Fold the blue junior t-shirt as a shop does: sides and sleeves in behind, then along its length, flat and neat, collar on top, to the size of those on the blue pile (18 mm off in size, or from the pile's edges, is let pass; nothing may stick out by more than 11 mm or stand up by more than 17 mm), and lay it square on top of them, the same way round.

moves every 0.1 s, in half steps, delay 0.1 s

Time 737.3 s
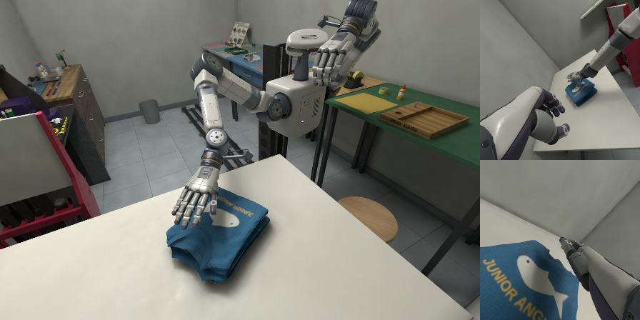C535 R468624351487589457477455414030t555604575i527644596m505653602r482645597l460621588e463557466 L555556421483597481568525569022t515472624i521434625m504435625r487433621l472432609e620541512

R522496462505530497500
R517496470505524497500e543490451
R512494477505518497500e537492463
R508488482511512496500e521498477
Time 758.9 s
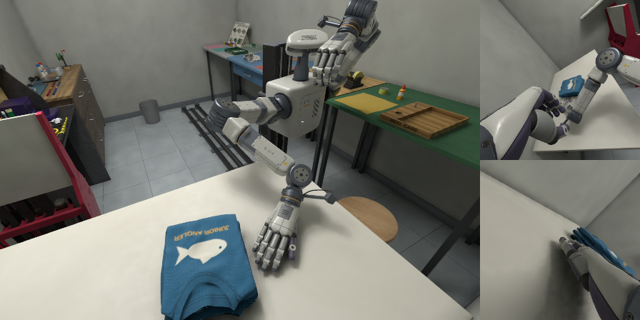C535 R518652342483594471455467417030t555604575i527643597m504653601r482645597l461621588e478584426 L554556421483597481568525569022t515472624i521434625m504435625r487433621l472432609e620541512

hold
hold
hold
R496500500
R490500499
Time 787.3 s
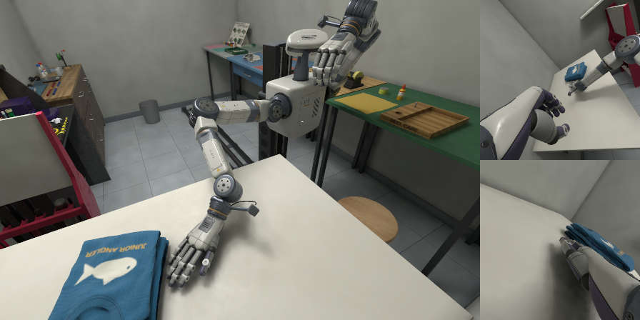C535 R466651332490593465444466425030t555604574i527643597m505653602r482644599l460623585e459589442 L554556421483597481568525569022t515472624i521434625m504435625r487433621l472432609e620541512

R485500497500498500500
R487500498r498503496
R490500499
R493500499r499503496
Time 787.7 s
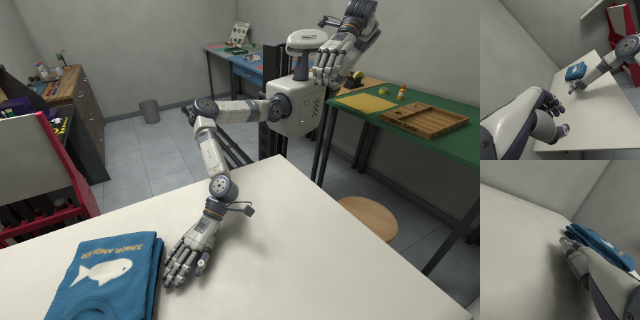C535 R463651331491593465444466424030t555604574i527643597m505653602r482644599l460622585e458589443 L554556421483597481568525569022t515472624i521434625m504435625r487433621l472432609e620541512

Rr499503496
Rr500502496
Rr500503495
Rr500502495
Rr500502497
R499500498r500502498
R497500499
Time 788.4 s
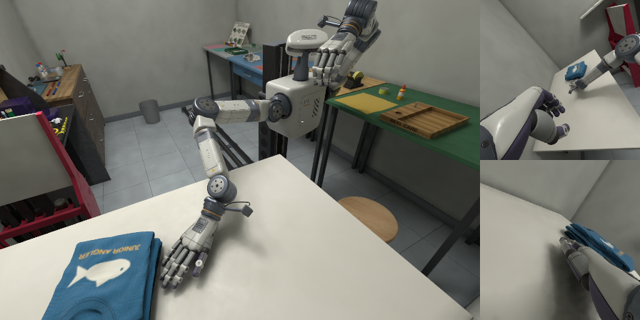C535 R462651331491593465444466424030t555604574i527643597m505653602r482644599l460623585e458589443 L554556421483597481568525569022t515472624i521434625m504435625r487433621l472432609e620541512

R495502498r500500499
R490502499500498500500r500501499
R487500498r499501498
R485500497r499503496
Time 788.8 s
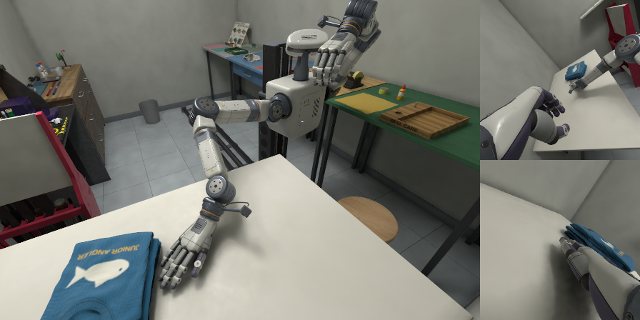C535 R461652331491593465445466424030t555604574i527643597m505653602r483644599l460622585e458589443 L554556421483597481568525569022t515472624i521434625m504435625r487433621l472432609e620541512

R483500498r500501498
R480500497502498499500
R480500497r499502497
R480500497500498500500r500500499l499500500
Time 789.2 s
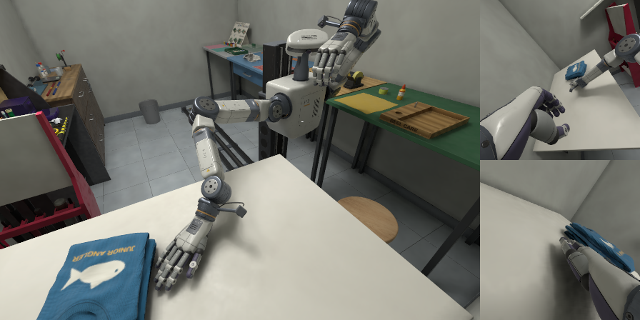C535 R458652330491593465446466423030t555604574i527643597m505653602r483642601l461622585e458588443 L554556421483597481568525569022t515472624i521434625m504435625r487433621l472432609e620541512

R483500498499498498500
R482500496r500503496
R482500496500498500500r499503496
R482502496500498500500r499504495
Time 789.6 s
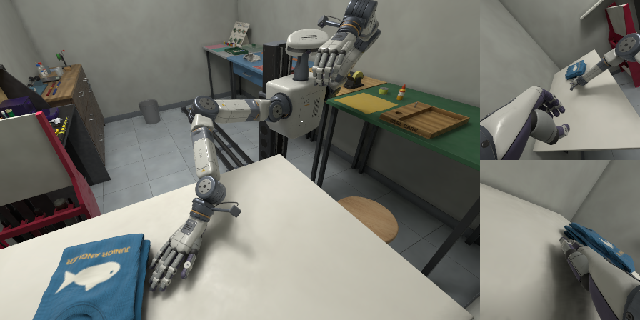C535 R455651330492593465446466423030t555604574i527643597m505653602r483641602l460622586e458588443 L554556421483597481568525569022t515472624i521434625m504435625r487433621l472432609e620541512

R482502496l499501499
R480500497r499503497
R483500498500498500500r499503496
R481500499r499503496
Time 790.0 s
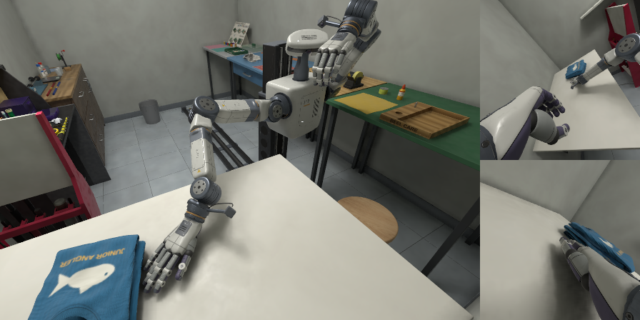C535 R452652329492593464447466422030t555604574i527643597m505653602r483643601l460623585e458588443 L554556421483597481568525569022t515472624i521434625m504435625r487433621l472432609e620541512

R483500498500498500500l501500500
R482500496r499502496
R482500496500498500500r499502496
R485500497r499503496
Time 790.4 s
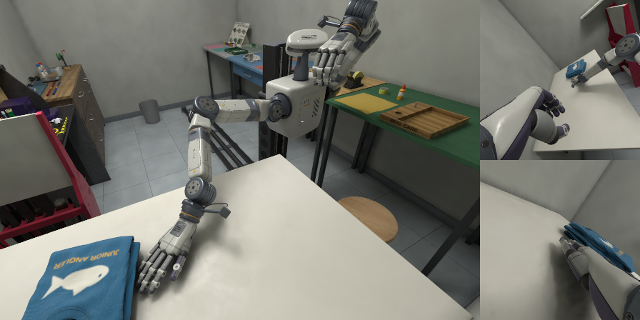C535 R448652329493593464448466422030t555604574i527643597m505653602r483644598l460623585e458588444 L554556421483597481568525569022t515472624i521434625m504435625r487433621l472432609e620541512

R488500500500498500500r499503496
R490498499r498504496
Rr499502497
Rr499502497
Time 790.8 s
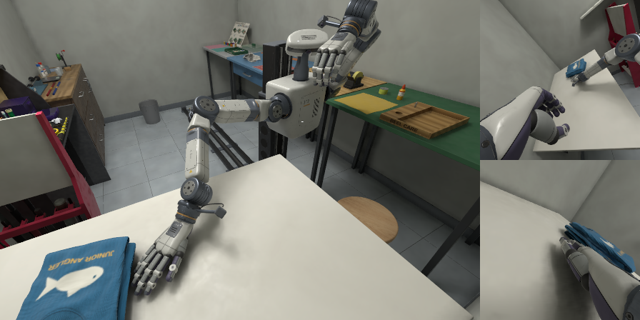C535 R446652328493593464449466421030t555604574i527643597m505653602r482647594l460623585e458588443 L554556421483597481568525569022t515472624i521434625m504435625r487433621l472432609e620541512

Rr500500499
Rr499500500
Rr500500501
Rr500499501
R503500501r501499501
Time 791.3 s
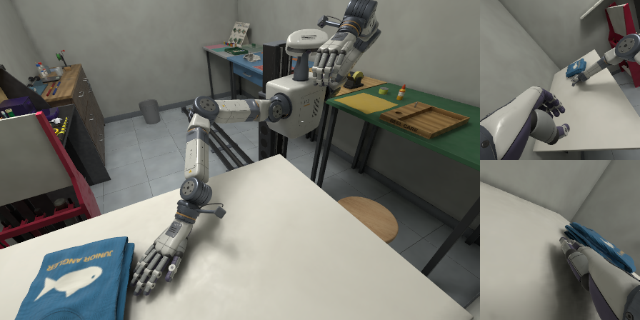C535 R446651328493593464449466421030t555604574i527643597m505653602r481647595l460623585e458588443 L554556421483597481568525569022t515472624i521434625m504435625r487433621l472432609e620541512

R505502502r501499501
R505502502r501499502
R505502502
hold
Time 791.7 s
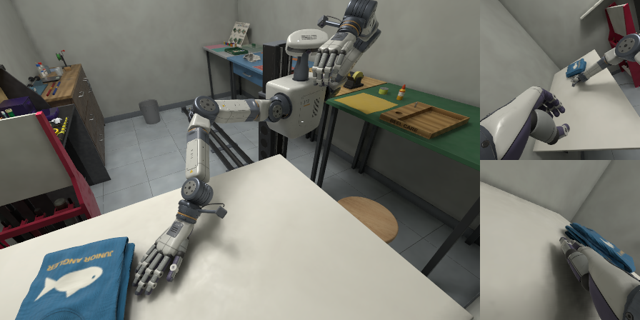C535 R447652329493593464449466421030t555604574i527643597m505653602r482645596l460623585e458588444 L554556421483597481568525569022t515472624i521434625m504435625r487433621l472432609e620541512

hold
hold
R497498499
R492500498
R489500497
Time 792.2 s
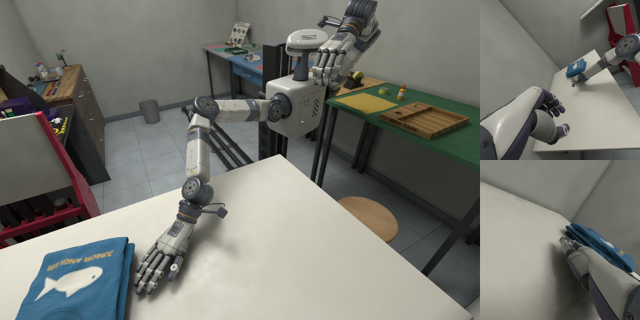C535 R447652329493593464449466421030t555604574i527643597m505653602r483645597l460623585e458588444 L554556421483597481568525569022t515472624i521434625m504435625r487433621l472432609e620541512

R487500498
R486500496
R485500497
R484500495r499500500
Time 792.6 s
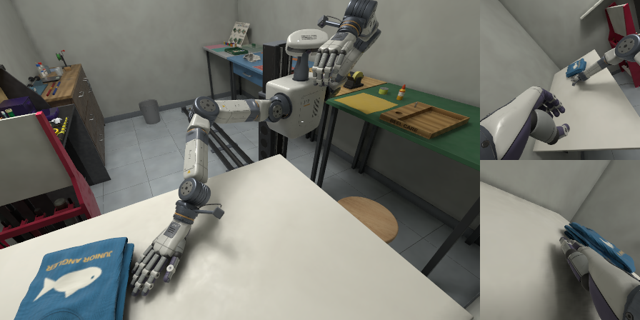C535 R444652328493593464449466421030t555604574i527643597m505653602r483644598l460623585e458588443 L554556421483597481568525569022t515472624i521434625m504435625r487433621l472432609e620541512

R484500495
R484500495r498500500
R484502495
R484502495500498500500
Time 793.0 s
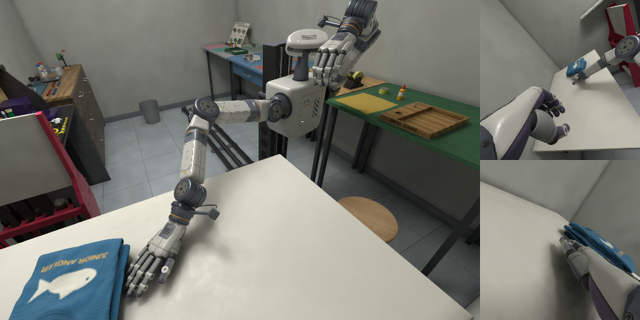C535 R442651327493593464449466421030t555604574i527643597m505653602r483644598l460623585e458589443 L554556421483597481568525569022t515472624i521434625m504435625r487433621l472432609e620541512

R484502495r498501499
R482500496
R483500498r498501499
R485498497r498501499
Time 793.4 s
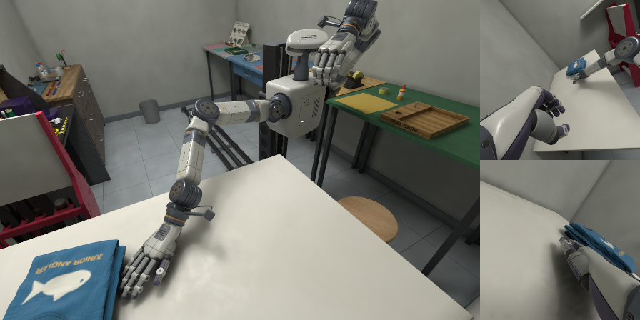C535 R438652326493593464450466420030t555604574i527643597m505653602r483644598l460623585e458590442 L554556421483597481568525569022t515472624i521434625m504435625r487433621l472432609e620541512

R485500497
R484500495
R484500495
R484500495r499501499e503504494
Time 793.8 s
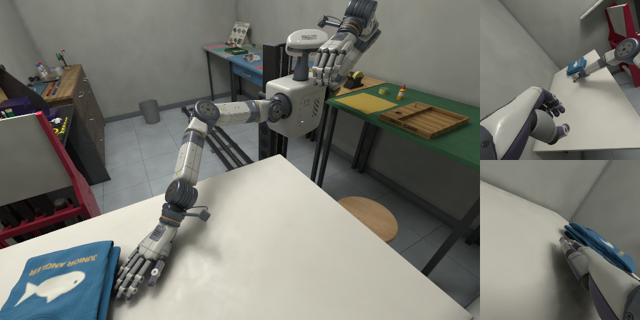C535 R436652326493593464450466420030t555604574i527643597m505653602r482645598l460623585e458591442 L554556421483597481568525569022t515472624i521434625m504435625r487433621l472432609e620541512

R486500496
R489500497
R492500498r499502498
R492500498
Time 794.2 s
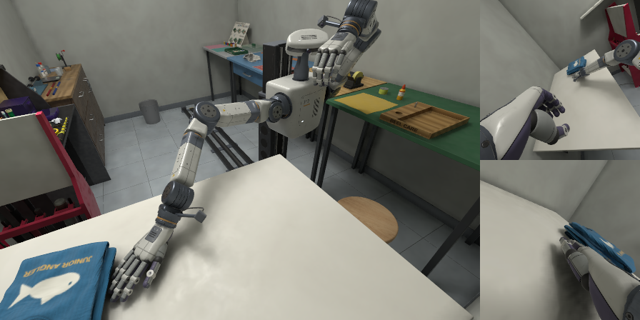C535 R433652325493593464450466420030t555604574i527643597m505653602r482645597l460623585e459592441 L554556421483597481568525569022t515472624i521434625m504435625r487433621l472432609e620541512

Rr500501499
Rr500499501
Rr500498502
Rr500500499
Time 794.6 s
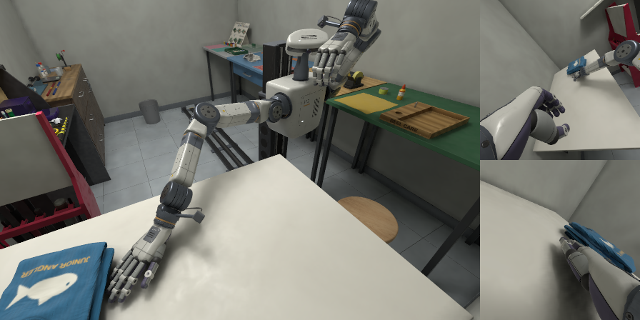C535 R432652325493593464450466420030t555604574i527643597m505653602r482645597l460623585e459593441 L554556421483597481568525569022t515472624i521434625m504435625r487433621l472432609e620541512

Rr500500499
R504500503 Lt500503500i500497500m500497500r500497500l500497500
R510498506r501500500
R516498512 Lt500506500i500494500m500494500r500494500l500494500
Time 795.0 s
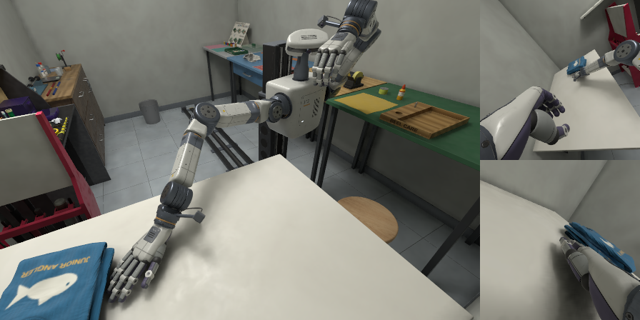C535 R433652325493593464450466420030t555604574i527643597m505653602r482645597l460623585e459593441 L554556421483597481568525569025t515473624i521433625m504433625r487432621l472431609e620541512

R520498516 Lr500496500
R523500517 Lt500507500i500494500m500494500r500494500l500494500
R524498519
R525498520502498499500 Lt500506500i500494500m500494500r500494500l500494500
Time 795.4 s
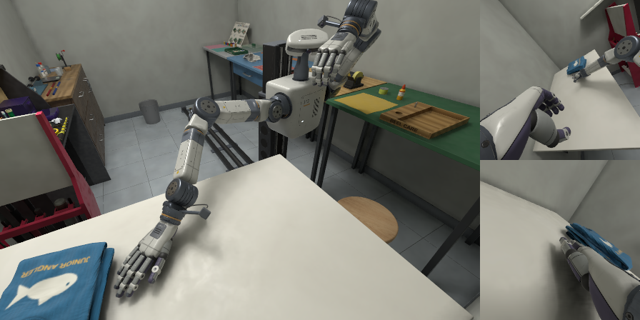C535 R436651328493593464450466421030t555604574i527643597m505653602r483644598l460623585e459589442 L554556421483597481568525569037t515479624i521427625m504427625r487426621l472424609e620541512

R526494522
R526490522 Lt500506500i500494500m500494500r500494500l500494500
R527486524
R529484523 Lt500507500i500494500m500494500r500494500l501496500
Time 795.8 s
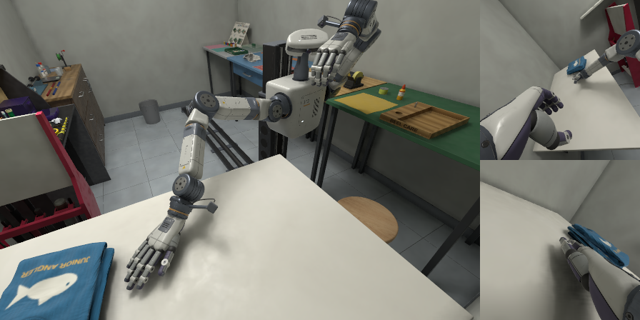C535 R441650332494593464450466420030t555604574i527643597m505653602r483644598l460623585e458584445 L554556421483597481568525569050t515485624i521421625m504421625r487420621l472418610e620541512

R531482522 Ll500496500
R534482520 Lt500506500i500494500m500494500r500494500l500494499
R535482517e503474514
R537484516e504478511 Lt500506500i500494500m500494500r500494500l501496499
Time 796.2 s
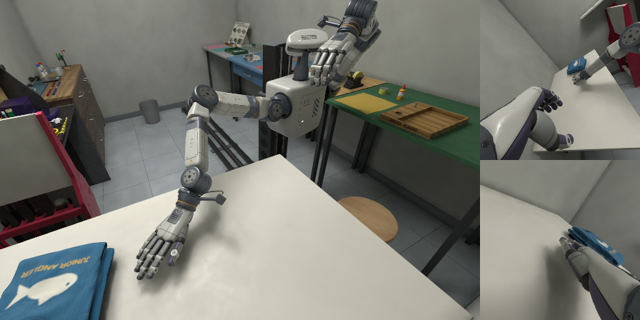C535 R447647336494593464450466420030t555604574i527643597m505653602r483644598l460623585e458579449 L554556421483597481568525569062t515492624i521414625m504415625r487414621l472412609e620541512

R537486514e503482510
R538486511e502486508 Lt500507500i500494500m500494500r500494500l500497499
R537486509 Ll500496499
R536486507 Lt500506500i500494500m500494500r500494500l499494498
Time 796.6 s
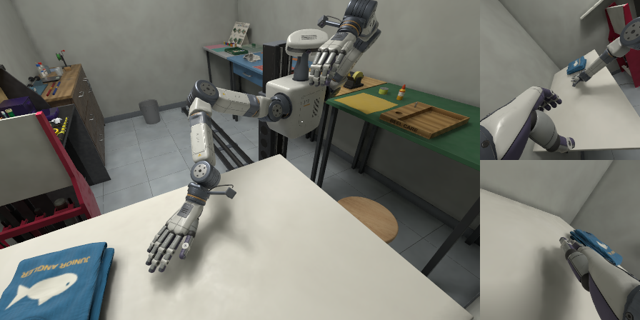C535 R454644338494593464450466420030t555604574i527643597m505653602r483644598l460623585e458576451 L554556421483597481568525569075t515498624i521408625m504408625r487407622l473408608e620541512

R538488506
R538486502 Lt500506500i500494500m500494500r500494500l500495498
R537486500
R537488500 Lt501506499i500495500m500494500r500494500l500495497
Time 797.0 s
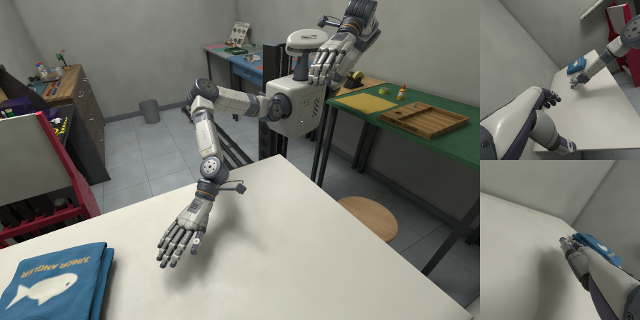C535 R461641339494593464450466420030t555604574i527643597m505653602r483644598l460623585e458574452 L554556421483597481568525569088t514505624i521401625m504402625r487401622l472402606e620541512

R534490499 Li500496500
R533490498 Lt500505499i500495499m500494500r500494500l499494497
R530490497
R528492496
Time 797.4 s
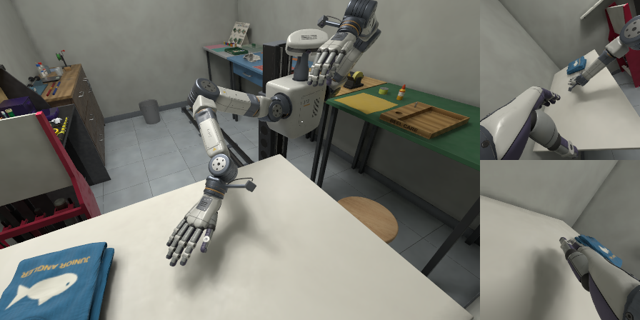C535 R467639339494593465450466420030t555604574i527643597m505653602r483644598l460623585e459574451 L554556421483597481568525569096t515511623i522396625m504396625r487394622l472399604e620541512

R526494497
R519496496 Lm500499500
hold
hold
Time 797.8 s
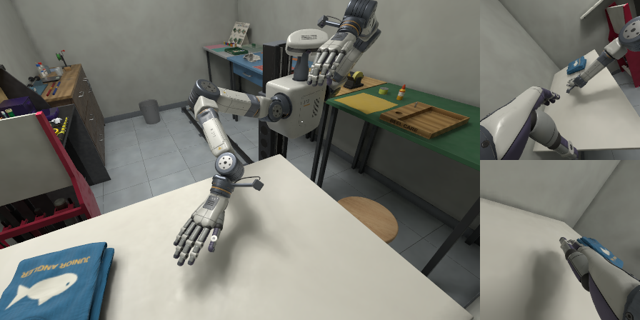C535 R472638338494593465451466420030t555604574i527643597m505653602r483644598l460623585e460575450 L554556421483597481568525569096t515512623i522394624m504394625r487393622l471395602e620541512

R500500500
hold
R499500498
R493504492
R487508484
R481512478
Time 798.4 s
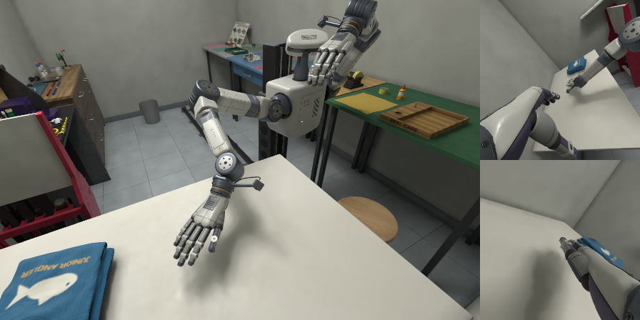C535 R472638338494593465451466420030t555604574i527643597m505653602r483644598l460623585e460575449 L554556421483597481568525569096t515512623i522394624m504394625r487393622l471395602e620541512

R475512475
R472514474e503516485
R468514472e505516484
R465514474
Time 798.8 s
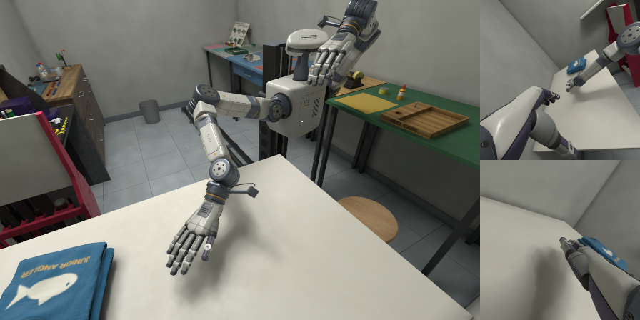C535 R467640334494593465451467420030t555604574i527643597m505653602r483644598l460623585e460579447 L554556421483597481568525569096t515512623i522394624m504394625r487393622l471395602e620541512

R462516473
R459514472
R458514473
R456512474
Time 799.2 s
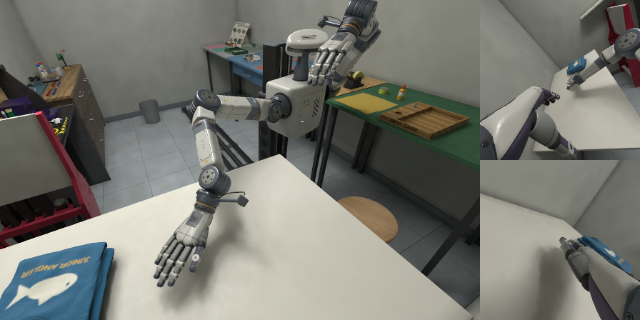C535 R460643328494593465451467420030t555604574i527643597m505653602r483644598l460623585e460583444 L554556421483597481568525569096t515512623i522394624m504394625r487393622l471395602e620541512

R457510476
R457508476
R458508478
R460508481
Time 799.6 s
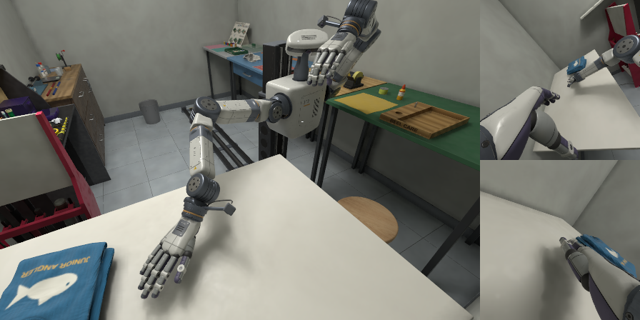C535 R452645324494593465451467420030t555604574i527643597m505653602r483644598l460623585e460588441 L554556421483597481568525569096t515512623i522394624m504394625r487393622l471395602e620541512

R459506484
R459504488
R461502492
R468502495
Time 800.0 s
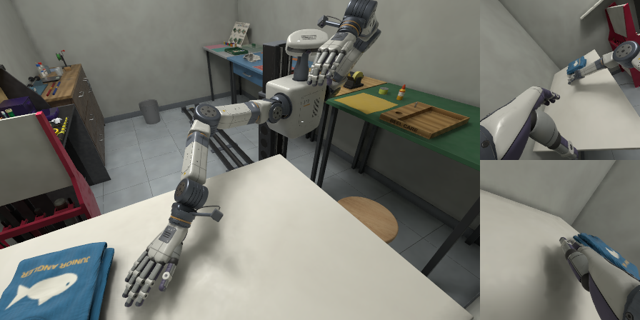C535 R445646321494593465451467420030t555604574i527643597m505653602r483644598l460623585e460594439 L554556421483597481568525569096t515512623i522394624m504394625r487393622l471395602e620541512

R472502495
R479502496
R485502497
R489500497
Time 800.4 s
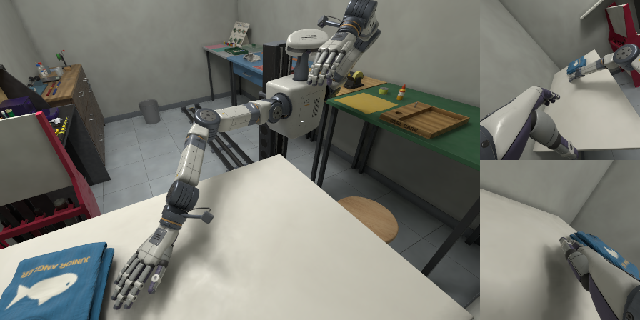C535 R439647320494593465450467420030t555604574i527643597m505653602r483644598l460623585e460598438 L554556421483597481568525569096t515512623i522394624m504394625r487393622l471395602e620541512

R490500499
R492500498
R493500499
R493498499
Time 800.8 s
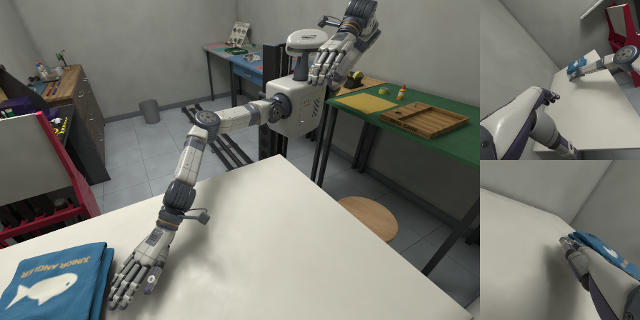C535 R437647319494593465451466420030t555604574i527643597m505653602r483644598l460623585e460599438 L554556421483597481568525569096t515512623i522394624m504394625r487393622l471395602e620541512

R493500499r499500500
R492498498
R494500497
R494500497r498501500
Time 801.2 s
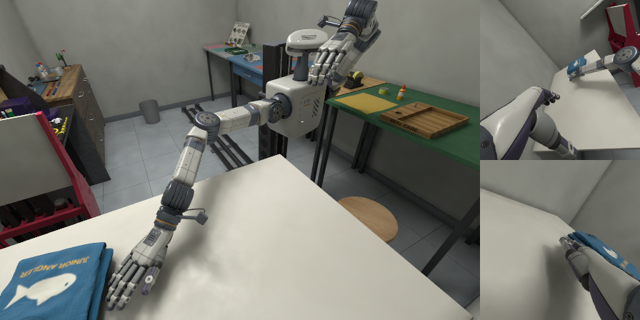C535 R436647319494593465451466420030t555604574i527643597m505653602r483644598l460623585e460601438 L554556421483597481568525569096t515512623i522394624m504394625r487393622l471395602e620541512

R495502498
R496500500r498501499e502496499
R497500499r499499501e503494501
Rr499500499
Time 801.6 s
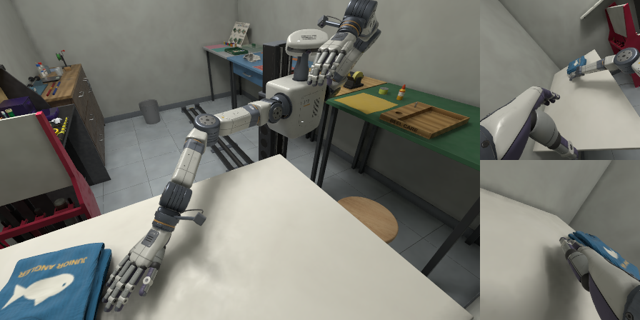C535 R435647319494593465451466420030t555604574i527643597m505653602r482645598l460623585e460602437 L554556421483597481568525569096t515512623i522394624m504394625r487393622l471395602e620541512

Rr499502497
Rr500501499
R500500500r501500500
Rr500503496
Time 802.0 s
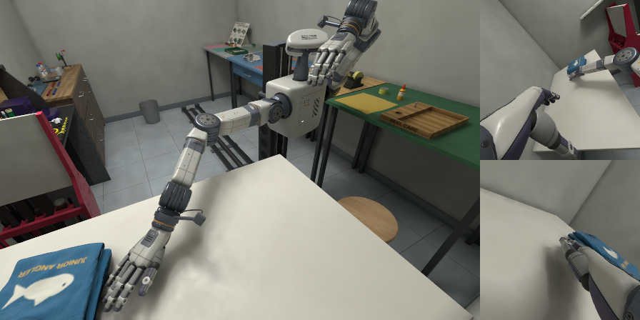C535 R435647319494593465451466420030t555604574i527643597m505653602r482643601l460623585e460601437 L554556421483597481568525569096t515512623i522394624m504394625r487393622l471395602e620541512

R505498502
R515498503r500502497
R525498504
R529500507
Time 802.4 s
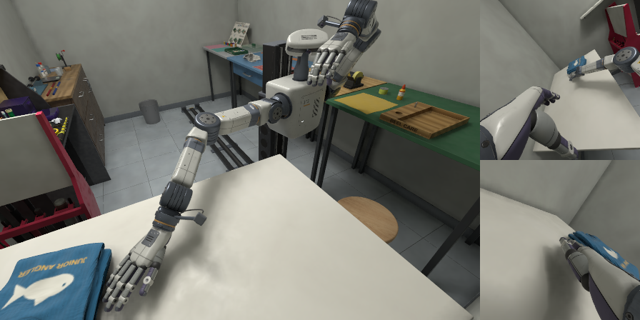C535 R436647319494593464451466420030t555604574i527643597m505653602r482645597l460623585e460600437 L554556421483597481568525569096t515512623i522394624m504394625r487393622l471395602e620541512

R533498509
R536496512
R537490514
R538486515
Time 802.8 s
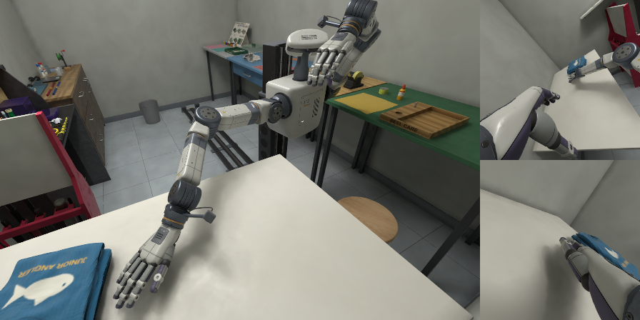C535 R442646320494593464451466420030t555604574i527643597m505653602r482645597l460623585e460594439 L554556421483597481568525569096t515512623i522394624m504394625r487393622l471395602e620541512

R539482517
R540480519
R541478521
R544480521
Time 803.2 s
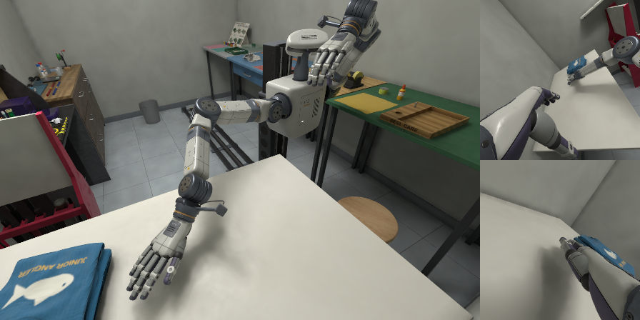C535 R449643323494593464450466420030t555604574i527643597m505653602r482645597l460623585e460588441 L554556421483597481568525569096t515512623i522394624m504394625r487393622l471395602e620541512

R543480524
R544480526
R543480528e504462519
R542478529
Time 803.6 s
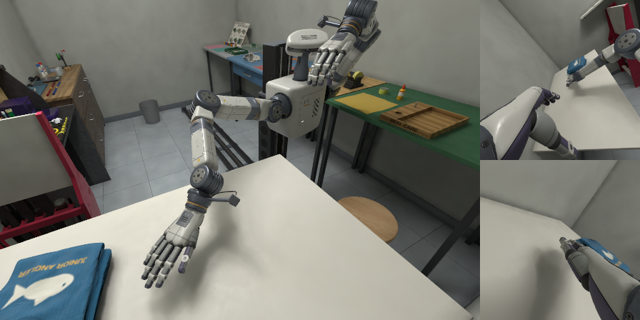C535 R457640328494593464450466420030t555604574i527643597m505653602r482645597l460623585e460582444 L554556421483597481568525569096t515512623i522394624m504394625r487393622l471395602e620541512

R541480532
R541480532
R540480535
R538478536
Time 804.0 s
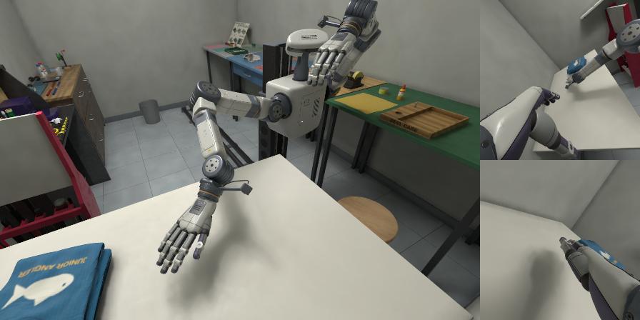C535 R465635334494593464450466420030t555604574i527643597m505653602r482645597l460623585e460575448 L554556421483597481568525569096t515512623i522394624m504394625r487393622l471395602e620541512

R537478537
R534480536
R534482536e505470522
R532482537
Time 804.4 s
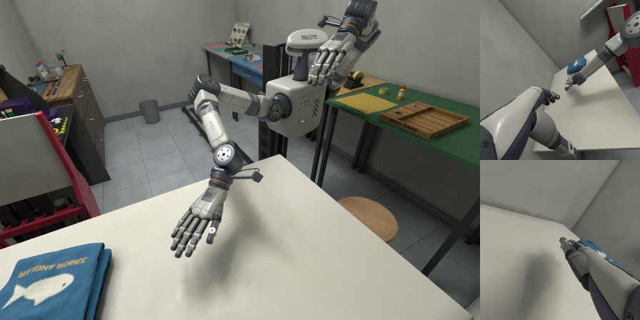C535 R472632340494593464450466420030t555604574i527643597m505653602r482645597l460623585e460570452 L554556421483597481568525569096t515512623i522394624m504394625r487393622l471395602e620541512

R530482538
R528482537
R525484536
R525486536
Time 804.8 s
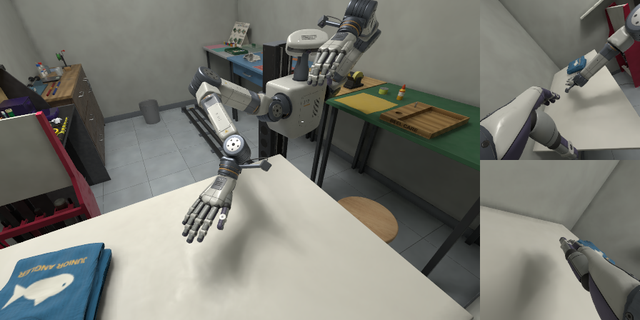C535 R478628347494593464450466420030t555604574i527643597m505653602r482645597l460623585e461565457 L554556421483597481568525569096t515512623i522394624m504394625r487393622l471395602e620541512

R523486533
R520486532
R517488530
R515490526
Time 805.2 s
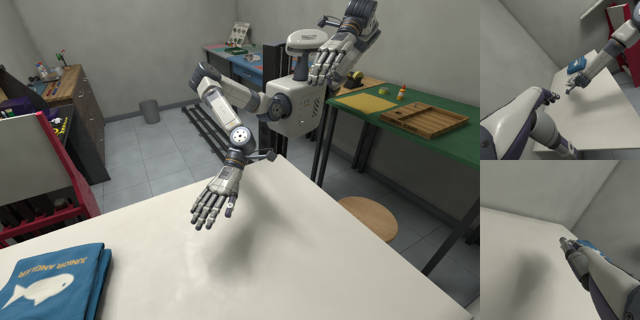C535 R482625354494593464450466420030t555604574i527643597m505653602r482645597l460623585e461562461 L554556421483597481568525569096t515512623i522394624m504394625r487393622l471395602e620541512

R511492519
R506496510
R502498503
hold
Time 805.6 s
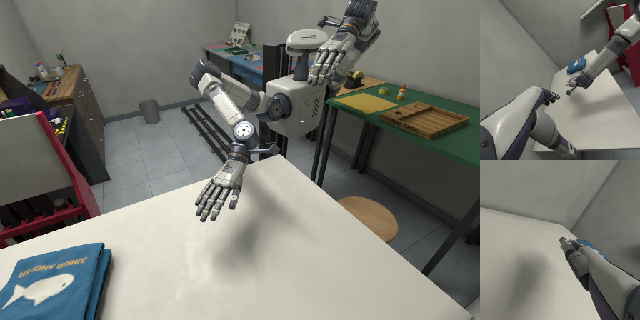C535 R484624358494593464450466420030t555604574i527643597m505653602r482645597l460623585e461560464 L554556421483597481568525569096t515512623i522394624m504394625r487393622l471395602e620541512

hold
Rt503498501i499498502
Rt518482511i498491510m500494506r500498502
Rt522454529i496482517m500481515r502490510l502497504
Rt502426543i496473521m499466520r503478518l505492509
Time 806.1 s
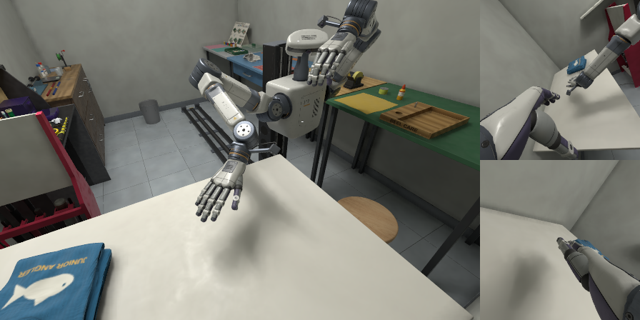C535 R484624358494593465450466420034t565595580i526639602m505650605r482644598l461623585e461560464 L554556421483597481568525569096t515512623i522394624m504394625r487393622l471395602e620541512

Rt459409541i496473517m499464516r504474518l509484515
Rt444426524m500474509r504472515l509484514
Ri499489505m500485503
Rt476484498l503495503
